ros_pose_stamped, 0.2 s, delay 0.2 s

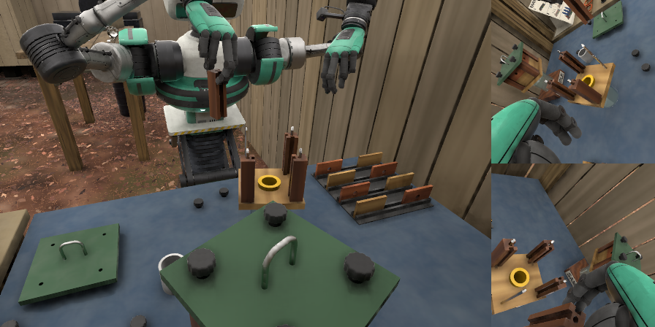R 445 -40 353, 5 -13 -99, 91 42 -1, 23, tips 16 27 124, 23 65 125, 7 66 125, -10 42 56, -22 42 51. L 405 278 294, 12 7 -99, -54 84 -1, 44, tips 15 -17 124, 24 -76 125, 6 -76 125, -10 -40 66, -21 -39 59. Base. Camera 1057 -170 513, -82 26 -51, 30 95 0
right_pose: {position: {x: 0.4450, y: -0.0402, z: 0.3529}, orientation: {x: 0.536, y: 0.841, z: -0.041, w: 0.056}}
right_gripper: {position: 0.0234}
right_thumb: {thumb_x: 0.0156, thumb_y: 0.0269, thumb_z: 0.1244}
right_index: {index_x: 0.0234, index_y: 0.0650, index_z: 0.1255}
right_middle: {middle_x: 0.0066, middle_y: 0.0655, middle_z: 0.1249}
right_ring: {ring_x: -0.0100, ring_y: 0.0425, ring_z: 0.0558}
right_little: {little_x: -0.0220, little_y: 0.0418, little_z: 0.0506}
left_pose: {position: {x: 0.4052, y: 0.2782, z: 0.2945}, orientation: {x: -0.284, y: 0.956, z: 0.015, w: 0.069}}
left_gripper: {position: 0.0442}
left_thumb: {thumb_x: 0.0148, thumb_y: -0.0169, thumb_z: 0.1244}
left_index: {index_x: 0.0241, index_y: -0.0760, index_z: 0.1255}
left_middle: {middle_x: 0.0064, middle_y: -0.0760, middle_z: 0.1249}
left_ring: {ring_x: -0.0100, ring_y: -0.0400, ring_z: 0.0659}
left_little: {little_x: -0.0212, little_y: -0.0391, little_z: 0.0593}
base: {forward: 0.0000, left: 0.0000, turn_left: 0.000}

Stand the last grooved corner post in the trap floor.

right_pose: {position: {x: 0.4629, y: -0.0029, z: 0.3531}, orientation: {x: 0.715, y: 0.695, z: -0.052, w: 0.045}}
right_gripper: {position: 0.0087}
right_thumb: {thumb_x: 0.0166, thumb_y: 0.0397, thumb_z: 0.1214}
right_index: {index_x: 0.0229, index_y: 0.0585, index_z: 0.1237}
right_middle: {middle_x: 0.0063, middle_y: 0.0600, middle_z: 0.1231}
right_ring: {ring_x: -0.0105, ring_y: 0.0420, ring_z: 0.0564}
right_little: {little_x: -0.0216, little_y: 0.0418, little_z: 0.0509}
left_pose: {position: {x: 0.4049, y: 0.2780, z: 0.2953}, orientation: {x: -0.283, y: 0.956, z: 0.015, w: 0.070}}
left_gripper: {position: 0.0441}
left_thumb: {thumb_x: 0.0154, thumb_y: -0.0161, thumb_z: 0.1244}
left_ring: {ring_x: -0.0101, ring_y: -0.0400, ring_z: 0.0665}
left_little: {little_x: -0.0216, little_y: -0.0388, little_z: 0.0594}
base: {forward: -0.0001, left: 0.0000, turn_left: 0.000}
